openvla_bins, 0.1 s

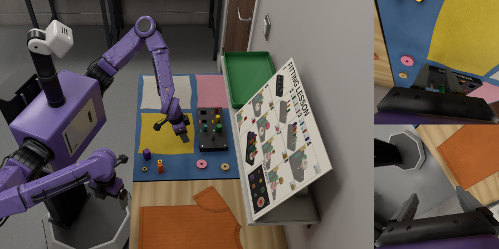R -255 251 1259, -3 66 75, 92 30 -23, 94. L -10 50 1657, 28 60 75, -19 -73 65, 38. Base. Camera 1367, 2 -66 -75

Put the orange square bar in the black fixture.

128 128 128 128 128 128 255 119 136 121 127 122 127 103 128 128 128
